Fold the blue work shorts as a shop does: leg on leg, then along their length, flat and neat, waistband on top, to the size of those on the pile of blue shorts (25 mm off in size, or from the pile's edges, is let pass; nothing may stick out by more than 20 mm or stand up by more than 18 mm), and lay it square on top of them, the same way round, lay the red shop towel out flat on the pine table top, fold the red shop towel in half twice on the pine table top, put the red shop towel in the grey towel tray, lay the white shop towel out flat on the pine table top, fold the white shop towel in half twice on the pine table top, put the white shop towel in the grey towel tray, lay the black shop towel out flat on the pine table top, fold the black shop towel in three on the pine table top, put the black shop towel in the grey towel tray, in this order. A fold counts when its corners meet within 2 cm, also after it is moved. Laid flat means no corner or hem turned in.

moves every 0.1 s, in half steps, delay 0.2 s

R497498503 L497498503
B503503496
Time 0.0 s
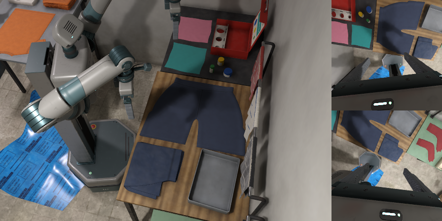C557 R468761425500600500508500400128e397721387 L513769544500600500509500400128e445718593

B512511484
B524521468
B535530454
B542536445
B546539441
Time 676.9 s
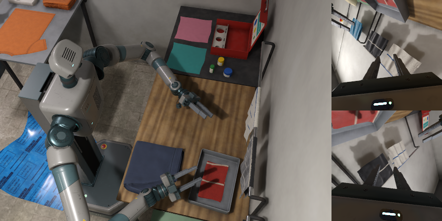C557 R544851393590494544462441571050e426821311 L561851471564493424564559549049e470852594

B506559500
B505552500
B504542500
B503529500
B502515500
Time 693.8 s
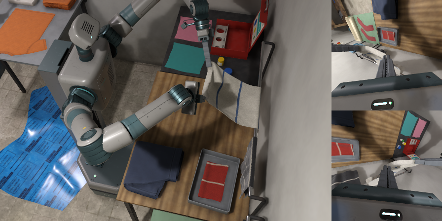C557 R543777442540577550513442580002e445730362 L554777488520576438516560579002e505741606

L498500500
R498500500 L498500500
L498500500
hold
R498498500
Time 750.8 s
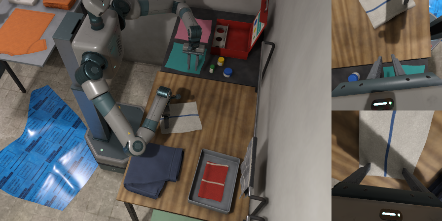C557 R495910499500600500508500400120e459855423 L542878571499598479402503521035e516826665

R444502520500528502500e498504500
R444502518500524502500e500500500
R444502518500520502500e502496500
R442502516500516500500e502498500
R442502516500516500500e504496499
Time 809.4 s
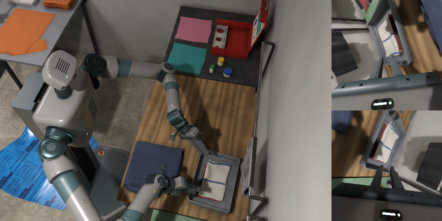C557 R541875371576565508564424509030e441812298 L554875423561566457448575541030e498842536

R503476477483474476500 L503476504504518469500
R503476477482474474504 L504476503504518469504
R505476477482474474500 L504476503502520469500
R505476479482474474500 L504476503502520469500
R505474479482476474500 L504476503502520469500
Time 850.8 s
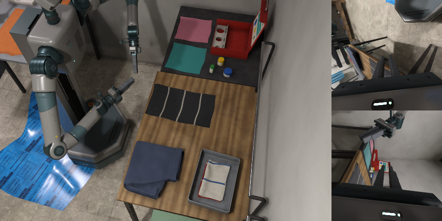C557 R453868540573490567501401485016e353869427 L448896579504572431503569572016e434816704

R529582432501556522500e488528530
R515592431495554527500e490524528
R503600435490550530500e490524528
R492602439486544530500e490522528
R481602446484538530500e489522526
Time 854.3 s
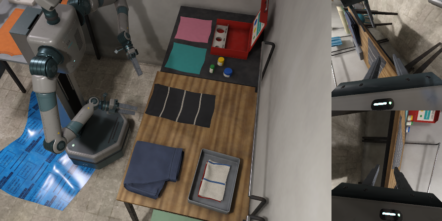C557 R452912514594534501534406493055e346879440 L457900578543557430474582550046e412842705

R504500499500500498503 L517514494487466496506
R506500499 L519518489487466494500
R508502499499500496503 L518524483487466490505
R510502499 L519530475486466488500
R510502499500500498504 L516534472486466488506
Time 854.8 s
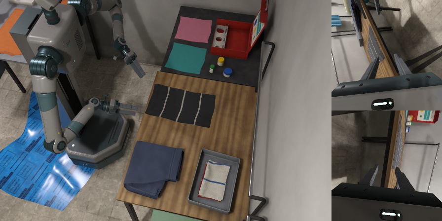C557 R453912513594533501533406493067e347880440 L461904577561549437466587534062e401858699

R510502499500500498500 L516536468487466490500
R512502498500500498503 L516534466487466490506
R514504500499500496500 L518530467486466488500e429586407
R518504500 L520524471486468488500e435574408
R526504497 L533520475489476491500
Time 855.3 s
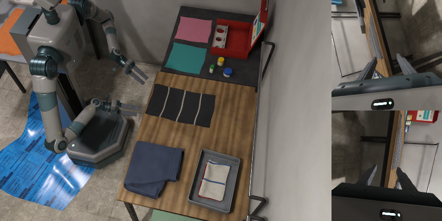C557 R455913513595531500531405493074e348880441 L465911570578537450467593517074e385878682

R538504495 L548518480493484495500
R553508491 L564514481
R565510489e547500504 L570510483498496498500
R561508488e545498502 L563504486
R547504490e536498501 L547502488
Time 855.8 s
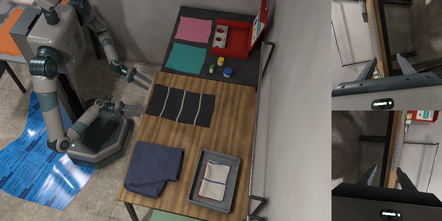C557 R463915512595530500530405493074e354881442 L474915565586530459470595507074e384886670

R526500495e520498501 L525498493
R512498498e512500500 L510498497
Re504500501
hold
hold
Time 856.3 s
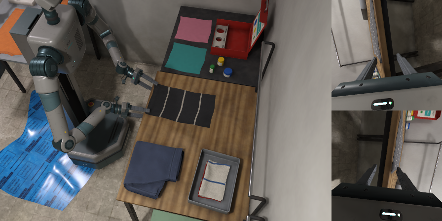C557 R471916510595530500530405493074e358881442 L482916563586530460470595506074e388887667

hold
hold
hold
R496500501
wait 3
R498502500 L498502500
R498506500 L498506500
R498512502 L498512500
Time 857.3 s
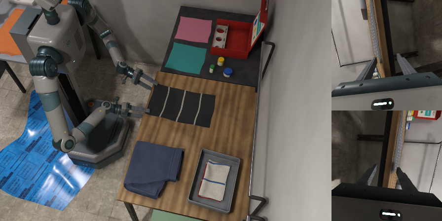C557 R471916511595530500530405493074e358881442 L482916563586530460470595506074e388887667

R498514502 L498516500
R500514502 L498514500
R500510500 L498510500
hold
R498502500
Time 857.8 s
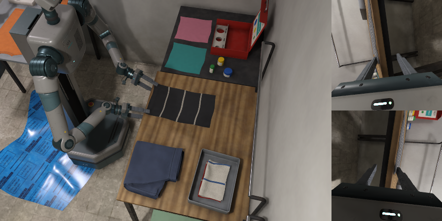C557 R471919511595530500530405493074e357882443 L482918563586530460470595506074e387887666

L498502500
hold
hold
R494502501 L494502501
R488500502 L490502503
R482500502 L482502504
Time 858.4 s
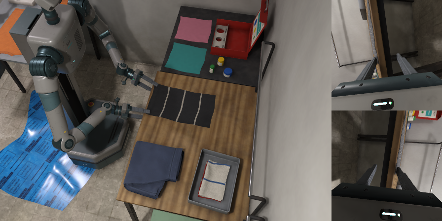C557 R471919511596530500530405493075e357882444 L482919563587529460471595506074e387887666

R476500505 L476502505
R474502505 L473502506
R473502506 L473502506
R473502506 L473502508
R473500506 L475502507
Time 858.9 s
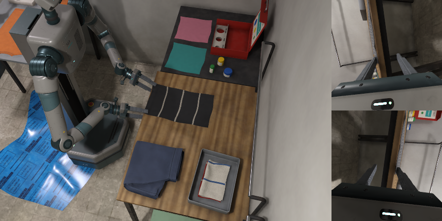C557 R467919511595530500530405493075e355882443 L478919564587529460471595506074e384887667

R476500505e492498497 L476502505
R482500504 L482502504
hold
R494502501
hold
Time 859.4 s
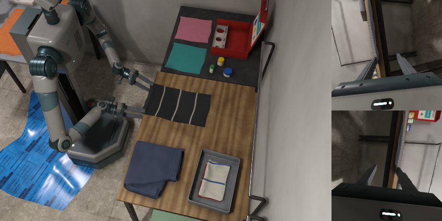C557 R463919512595530500530405493074e352882443 L474919565587529460471595506074e380887668

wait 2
R498492500500500498500 L496494501
R498484500499500496500 L496486503500500498500
R500476500496500488500 L498476502499500490500
R502470500495500480497 L502470502495500478497e479506493
R502470500494500473497 L502470500494500471497e470510486
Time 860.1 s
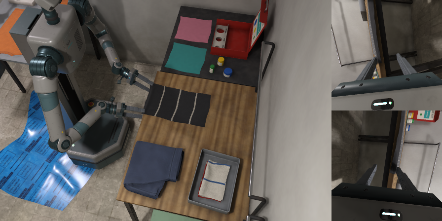C557 R463917512596528500528404494074e352882443 L474917565587528460472596506074e380887669

R502472500494500467496 L502472500494500467495e467512480
R500476500493500465500 L500478498494500467500e469510478
R496480501491500465494 L498480500493500465494e479510481
R494482503491500465500 L494482501491500465500e494508485
R492482503494500467497 L490484501492500467500e507506489
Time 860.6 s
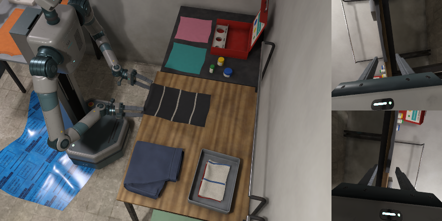C557 R463912512600506499506400499061e349884446 L475912565591507459493600502060e374889666

R492484503494500471500 L490484501494500471500
R490488503495500478500 L492486501495500476500
R494492503496500486500
R496496501 L496494501499500494497
L496498501500500498500
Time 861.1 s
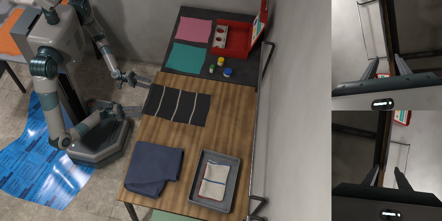C557 R462910513599487500487401503058e350886449 L474909565590487459513599497060e376890664

hold
hold
hold
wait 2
R498496500500500500492 L498498500500500500492
R498496500500500500483 L498496500500500502484
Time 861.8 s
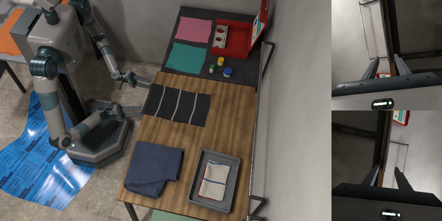C557 R462910512599486500486401503058e350886449 L473909565590486459514599497057e376890664

R498496500500500502500
R498496500500500502492 L500496500500500502492
hold
R500498500500500502492 L500496500500500502492
R500498500
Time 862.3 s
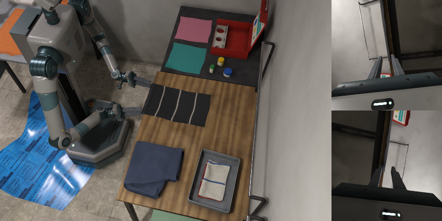C557 R462909513599487500487401503033e350885449 L473909565590488459512599497033e376889664

R500498500500500502492 L498498500500500502491
hold
R500500500500500502492 L500500502500500502493
L500500502
R500500500502500502492 L500500500500500502492
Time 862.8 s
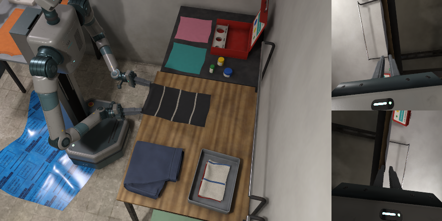C557 R462909512599489500489401503008e349885449 L473909565591489459511599498008e375889664

R500500500 L500500500
hold
hold
L500498500
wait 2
R500494500501500508500 L500496500503500508500
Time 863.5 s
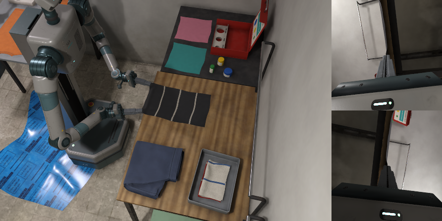C557 R462909512599489500489401502002e349885449 L474909565591490459510599498002e375889664

R502488500502500516500 L502490500504500516500
R504480499506500527500 L502482502506500527500
R502476500506500533500 L502474500506500533500
R504470499509500537500e508482471 L502468500507500537500
R504468499509500539500 L504466497507500539500
R506468499509500541500 L506466497509500541500
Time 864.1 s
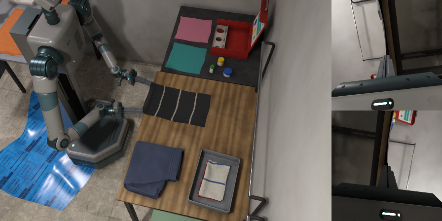C557 R463906512600507499507400498002e348883445 L475906566591508459492600501002e371889666

R506468501509500541500 L505468495509502541500
R504468501509500541500 L503470496510502543500
R504466499509500541500 L501470496510502543500
R504464499510498543500 L501466496510502543500
R506462499510498543500 L504464497510502543500
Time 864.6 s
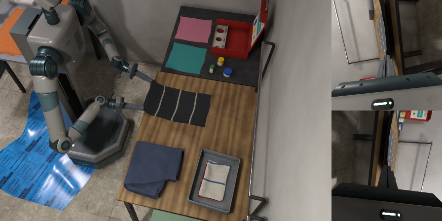C557 R465900512595532500532406492002e357879440 L477900565586533461467594507002e387886669

R508460499508498543500 L506460497510500543500
R508458501508500541500 L508458497510500543500
R508458501508500541500 L508456497509500541500
R506458499510500543500 L506456497509500541500
R506456499510500543500 L506456497509500541500
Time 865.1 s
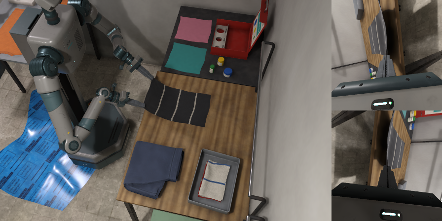C557 R467892511581559503559420487002e374874438 L478892565572559464441580513002e409883664

R504456499510500543500 L506456497508500543500
R504452499508500541500 L504454497508500543500
R504448499509500541500 L504448497508502541500e608448449
R502442500509500539500e592444508 L502442498509502541500e616432458
R502438502509500539500e593430502 L502436500509500539500e617418466
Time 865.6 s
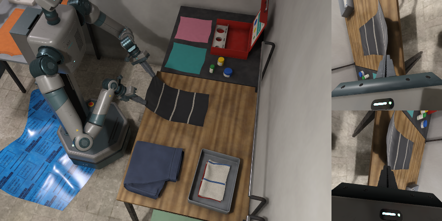C557 R469882511558581508581444482002e394866439 L480882564549581468419555517002e430877652

R502442502507498539500e588420492 L502442500509500541500e605416472
R504452499508498541500e579416489 L504452499509500541500e590418480
R510474497510498543500e563420486 L510474497509500541500e575424486
R516498496510500543500e549430485 L516496496509500541500e559432492
R525520493509500539500e537442487 L523520493507500539500e546444498
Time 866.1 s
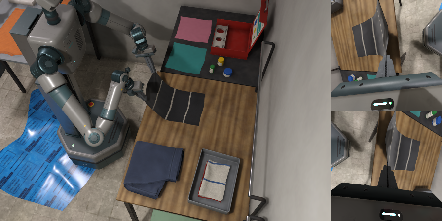C557 R470872511536593513592467480002e411850438 L481872564526593473407532520002e451860647

R529536492509500535500e529454490 L529534492507500535500e536454499
R527538490507502525500e519466493 L527538492504500528500e526466501
R521532493504502518500e514476496 L522532495502500518500e516474502
R511518494e508486499 L512520496e508484501
R502508498501500504500
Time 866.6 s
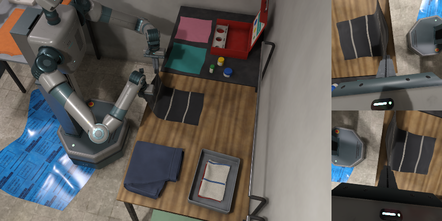C557 R475878509511598519597493479002e417841436 L486877562501598479403506521002e458851647

hold
L498498500500500500500
L498498500
hold
hold
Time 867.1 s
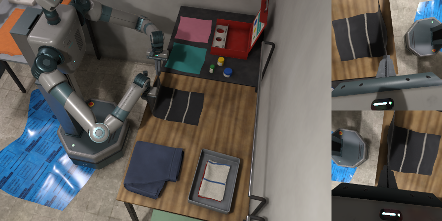C557 R476879509508598519598496478002e417840436 L488879562499598479402504521002e459850647

hold
hold
R506500497501500504500 L506500497501500504500e507492495
R513504494501500506500 L513504494501500506500e515482492
R525508491501500510500 L525508489503500510500e525468489
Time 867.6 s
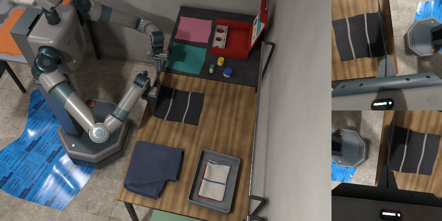C557 R476879509508598519598496479002e417840436 L488879562499598479402503522002e459850647

R531514488504500512500 L530514486504500512500e529460488
R534518485504500514500 L536518485504500514500e530456484
R534522485504500514500 L537520487502500514500e525466478
R534522485502500512500 L537522487502500514500
R534524485502500512500 L535524487502500512500
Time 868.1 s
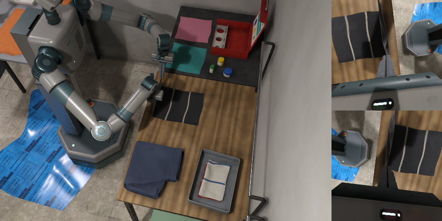C557 R483883506499598522598506479002e420839439 L494883559490598481403494522002e464842644

R533526488501500510500 L532526486501500510500
R531530488501500510500 L532528486503498510500
R531532488501500508500 L531532488503498510500
R529532488501500508500 L531532488503500510500
R528532486501502510500 L529534490501500508500
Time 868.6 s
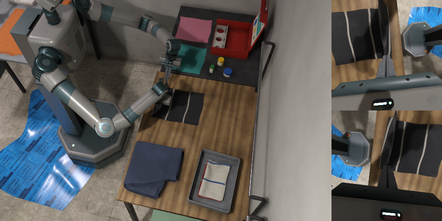C557 R490889504491597523597514479002e425839444 L502889556482597483403485521002e467841637

R529532488503502510500 L531532488501500508500
R531532490503500510500 L531532488501500508500
R531530490501500508500 L531530488503500508500
R531530490501500508500 L531530490503500508500
R531530488501500508500 L531530490503500508500
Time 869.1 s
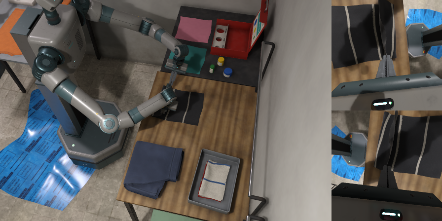C557 R497896501484596525595521479002e429838450 L508896554475595484405478521002e468840628

R531530490501500508500 L533530490501500508500
R533530490501500508500 L535530489501500508500
R533528492 L535530489
R533526490501500504500 L533528492503500504500
R529522492 L529522494
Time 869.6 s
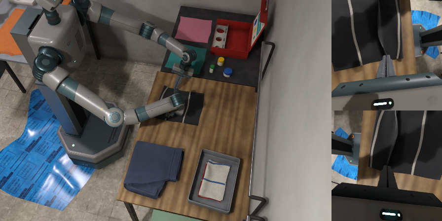C557 R504903499478594526594528480002e436836459 L516903551468594485406472521002e470837615

R521516493500500502500 L520516495502500502500
R512508496
L504500499
L498498500
hold
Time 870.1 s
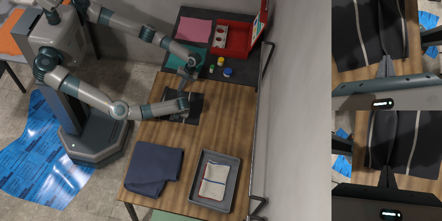C557 R508906497477594527594529480002e440834466 L520906550467593486407470521002e471833607

hold
hold
hold
L494496503
R496496503
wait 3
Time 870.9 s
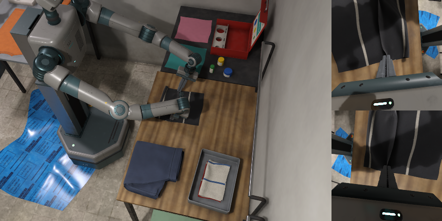C557 R508906497477594526594529480002e440834466 L520906550467594486407471521002e471833607

hold
R490490503 L490492503500500498500
R484484504498500498500 L484484504499500496500
R475476507497500494500 L475476509499500494500
R469470510499500492500 L469468510497500492500
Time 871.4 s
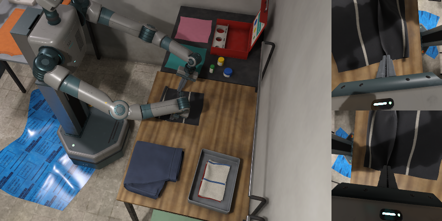C557 R508906498477594526594529480002e439834464 L520906550468594486407471521002e471834609

R465466511499500492500 L463466513497500492500
R461468511499500492500 L459468513497500492500
R461470513499500492500 L459470513497500492500
R459472513499500492500 L457474514497500494500
R457476514499500492500 L457474514497500494500
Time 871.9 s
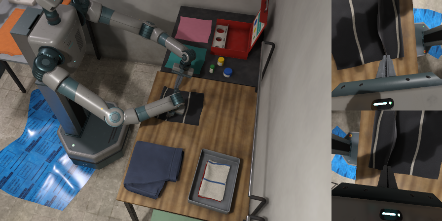C557 R502900499483595524595523479002e432838454 L514900552474595485405478521002e469839623

R455478514499500492500e473508465 L457478514499500494500
R455480514499500494500 L456480516499500492500
R455482514499500494500 L455482514499500492500
R461486513501500494500 L461486513497500494500
R469494510 L469494510497500496500
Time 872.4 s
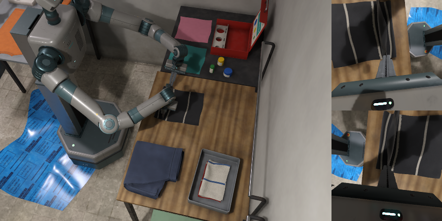C557 R494895502489597523596516479002e426840446 L505895555480597483404483521002e466843634

R486508504 L489508506500500500500
R504524499501500504500 L506524499501500504500
R517534494501500506500 L520534495501500506500
R524538495501500508500 L525538493501500508500
R527534494501500508500 L529534492503500506500
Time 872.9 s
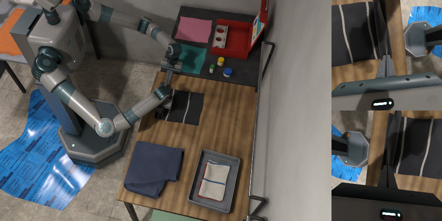C557 R490897503490597524597515479002e424842446 L502897556480597483404484521002e465845635

R529528492501500508500 L531530492503500508500
R533522492501500508500 L535522491503500508500
R537520489501500508500 L539518491501500508500
R539514491501500508500 L541514491501500508500
R541510489501500508500 L541512491503500508500
